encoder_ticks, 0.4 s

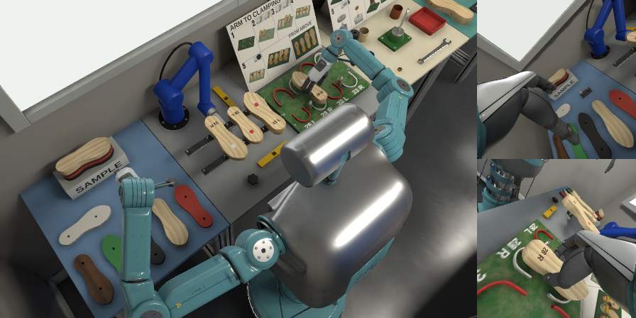R joints 51 61 -31 76 103 -94 -83, 466 -412 78, 3 1 -100, 3 100 1, 38, tips 15 20 124, 20 72 125, 4 74 125. L joints 125 86 -77 121 91 -93 35, 399 389 331, 0 0 -100, -100 0 0, 96, tips 15 12 123, 21 -106 124, 4 -106 125. Torso joints 289. Base. Camera -130 463 1345, 37 -31 -88, -64 -77 0
2629,2747,1696,2910,3225,973,1103,38,15,20,124,20,72,125,4,74,125,3475,3028,1174,3425,3087,985,2444,96,15,12,123,21,-106,124,4,-106,125,289,0,0,2048

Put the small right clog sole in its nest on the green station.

2598,2734,1694,2893,3213,1004,1071,23,18,59,109,20,47,117,4,57,120,3476,3029,1175,3425,3087,984,2444,96,15,12,123,21,-106,124,4,-106,125,289,0,0,2048
